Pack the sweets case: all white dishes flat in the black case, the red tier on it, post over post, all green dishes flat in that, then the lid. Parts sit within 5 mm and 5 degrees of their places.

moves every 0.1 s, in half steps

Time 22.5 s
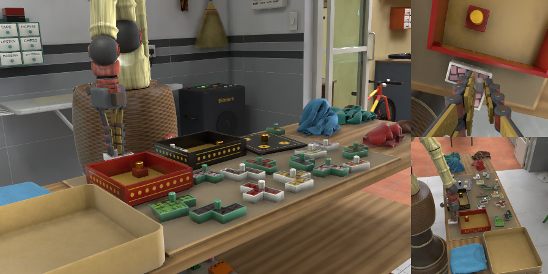C515 R431580542500600500443500418014e428418586

R498476502
hold
hold
hold
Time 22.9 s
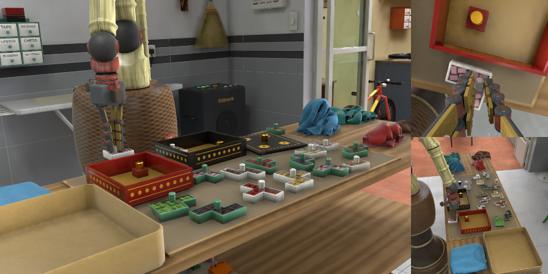C515 R431579542500600501443500418014e428417588

R498482502
R501468504500502500500
R505462505500506500500
R516468511500516500500
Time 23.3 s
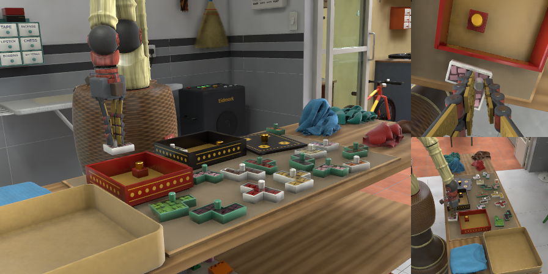C515 R432573542500600500441500419014e428414592

R538480519500536500500
R561490529500556500500
R581496540500576500500
R592496546500588500500
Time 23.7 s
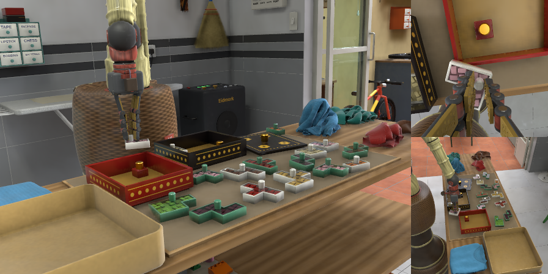C515 R445572548499600500412499452014e434412596

R597498551500594500500
R599496550500596498500
R597496551499594496500
R595496549501592496500
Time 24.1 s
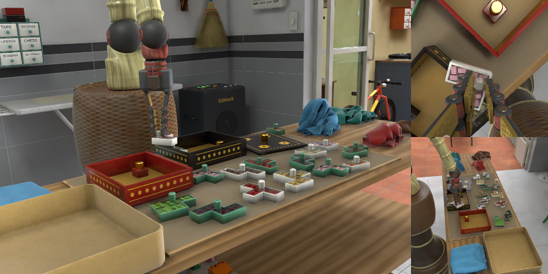C515 R466572558499600499401499517014e444411601

R581502541502578498500
R561506531502560498500
R534524518502536498500
R514540508
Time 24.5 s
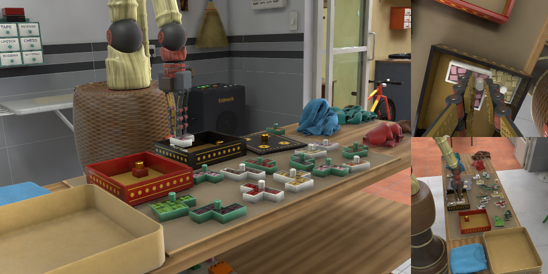C515 R477575563499600501414499551014e451412602

R500544502500504498500
R498534500
R498516502
R498504502
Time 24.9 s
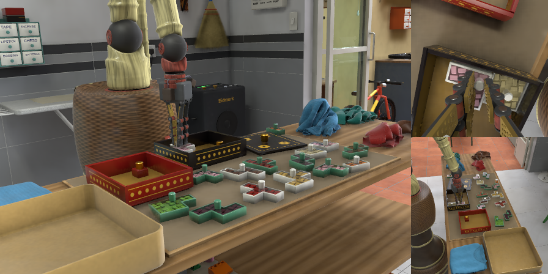C515 R477582563500600500414500552014e454417597

hold
hold
R497498505
R497502505
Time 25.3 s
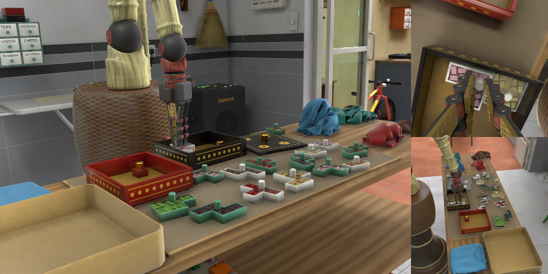C515 R477582563500600500414500552014e454417597

R497508505
R496512503
R496514503
R496514501
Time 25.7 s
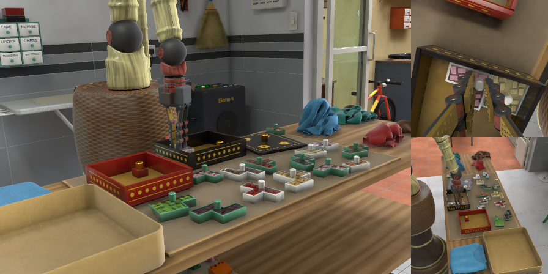C515 R476585564500600500414499552014e455419595

R496512501
R496510501
R498506502
R498504502
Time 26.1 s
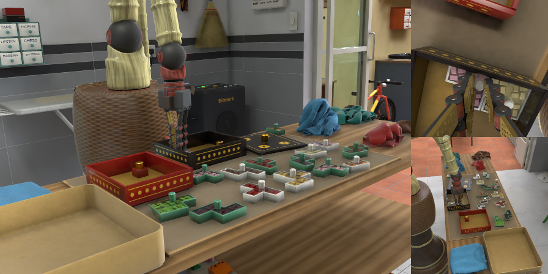C515 R476588563500600500414500552014e456421593

hold
hold
R498500502500500500510
R498500502500500500505
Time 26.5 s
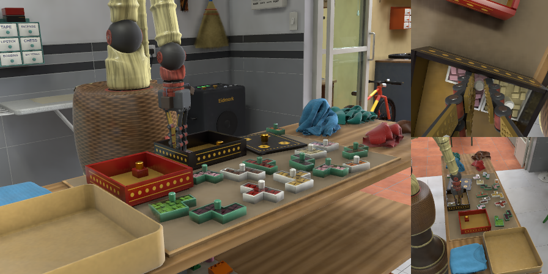C515 R476588563500600500414500552014e456421593

hold
hold
hold
hold
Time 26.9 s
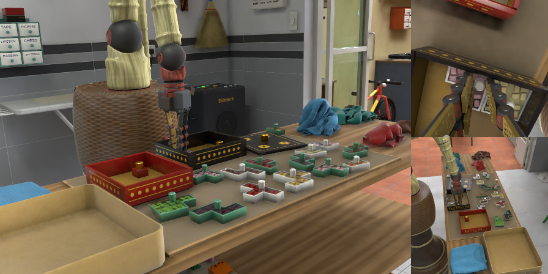C515 R476588563500600500414500552019e456421593

hold
hold
R498496502
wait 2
R498484502
R500470502500500500508
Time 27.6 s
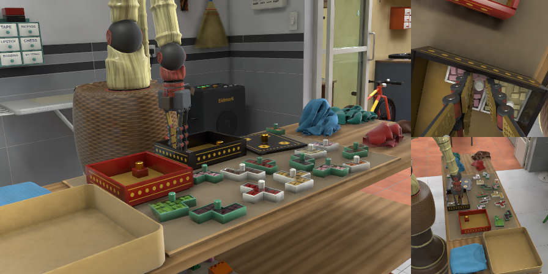C515 R476587564500600500414500552019e456421593

R502452500
R508442498500498500500
R526452495500492500500
R549472489500484500500
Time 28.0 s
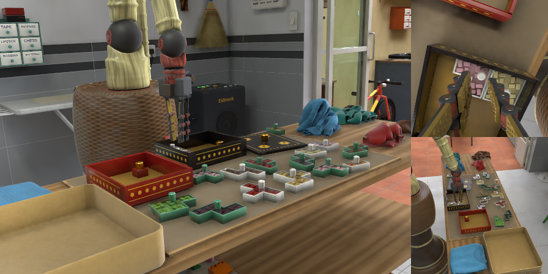C515 R478578563500600500413500550027e453415600

R581490478500476500500
R607496471500468500500
R622498468502462500500
R628498467502460500500
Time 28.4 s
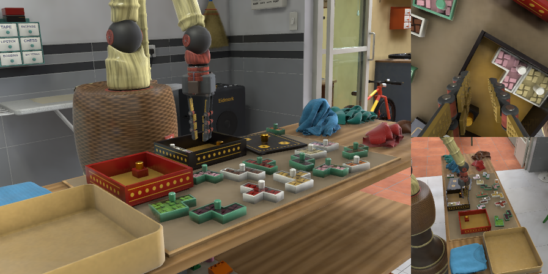C515 R498577557499600500405499530027e463418598

R630498469500460498500
R632496467499460496500
R632496467499460496500
R632496467500458498500
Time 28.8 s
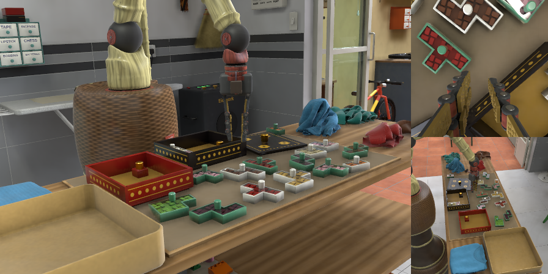C515 R525577550499600500400499502027e477426594

R634498466500458498500
R634498464499460496500
R632498465499460496500
R630496465499460496500
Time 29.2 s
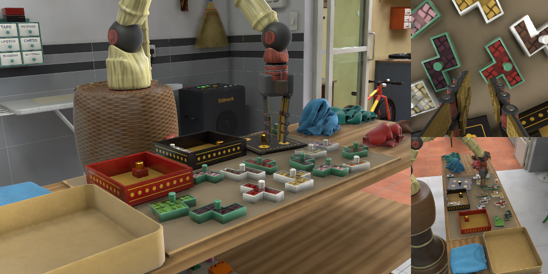C515 R553577543499600500404499473027e492437590

R632496467500458498500
R632498465500458498500
R632500465499460496500
R626502466499460496500
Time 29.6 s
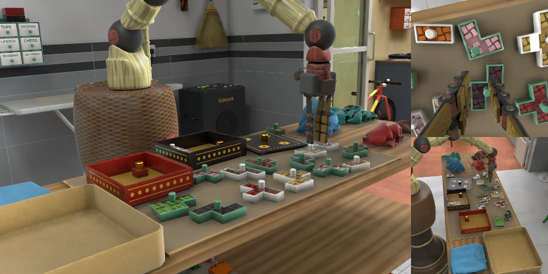C515 R581577536499600501415499447027e506455587

R612508470499464496500
R595516474499470496500
R566516483499480496500
R541510490499486496500
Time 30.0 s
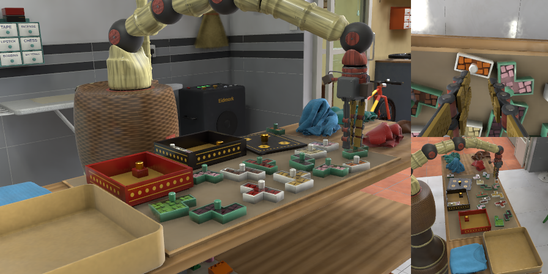C515 R601580531499600501429500430027e516478584

R515502495
R502498498498498498500
hold
hold
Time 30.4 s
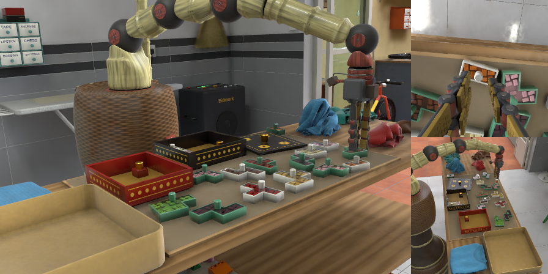C515 R604581530500600500431500428027e518482584

hold
hold
R494496501
hold
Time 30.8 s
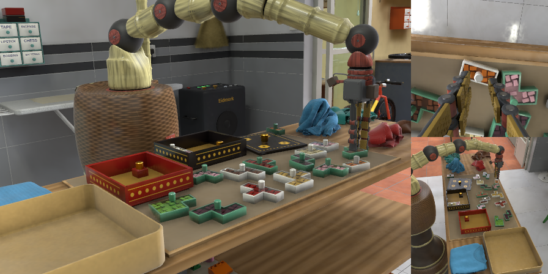C515 R604581530500600500431500428027e518482584

R494494501
hold
R496496501
hold
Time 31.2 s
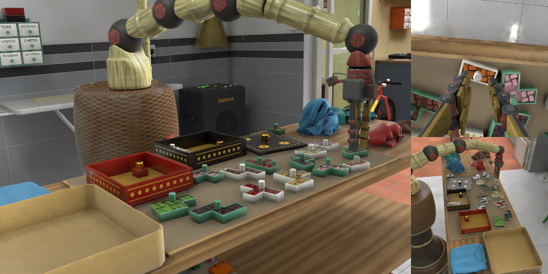C515 R604581530500600500431500428027e518481584

R496500501
R498508502
R498518502500498500500
R498526502
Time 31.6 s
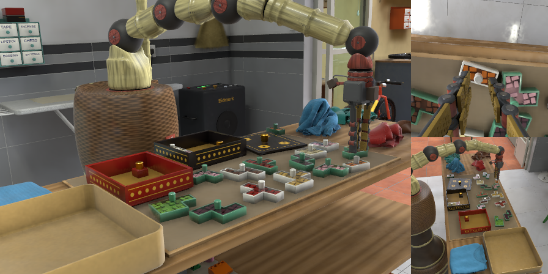C515 R604583530500600500431500427027e518484583

R496528503
R496524503
R494516501
R494510501
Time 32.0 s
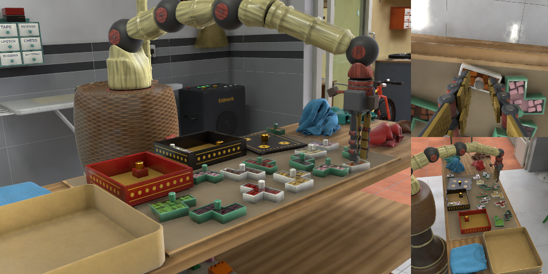C515 R604589530499600500432500427027e519488583

hold
hold
R496496503500500500473
hold
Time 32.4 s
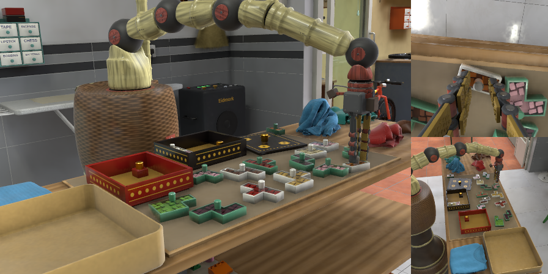C515 R604589530499600500432500427027e519488583

hold
hold
hold
hold
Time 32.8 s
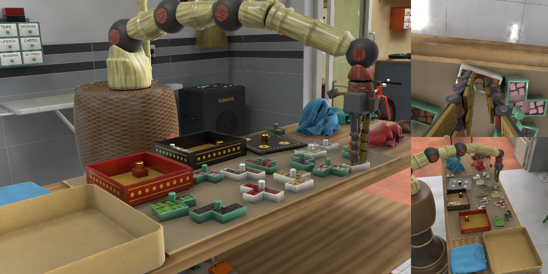C515 R604589530499600500432500427014e519488583

hold
hold
R494494501
R494486501
